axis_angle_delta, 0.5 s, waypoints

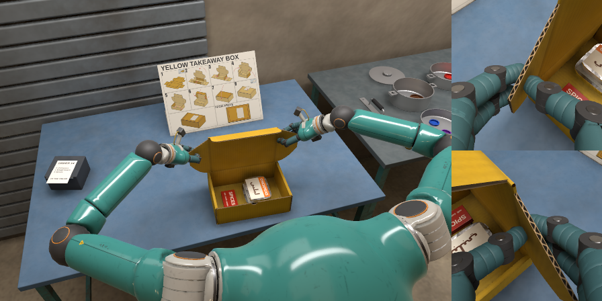R 586 -143 200, 49 59 -64, 77 -63 2, 1, tips 0 -8 145, 12 7 146, -12 13 148. L 579 158 200, 52 -56 -64, -74 -67 -1, 0, tips 0 5 145, 12 -8 147, -12 -14 148. Base. Camera -307 228 1029, 72 -14 -68, -22 -98 -3

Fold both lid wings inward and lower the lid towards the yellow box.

right position: -1.7 4.3 -0.1; rotation: -0.24 -0.07 -0.97 8.7; gripper: 0.0; thumb: 0.0 0.4 -0.1; index: 0.0 -0.4 -0.2; middle: 0.0 -1.2 -0.5
left position: -1.4 -4.4 -0.1; rotation: 0.23 -0.08 0.97 8.7; gripper: 0.0; thumb: 0.0 -0.6 -0.2; index: 0.0 0.8 -0.3; middle: 0.0 0.9 -0.4
base: 0.0 0.0 0.0
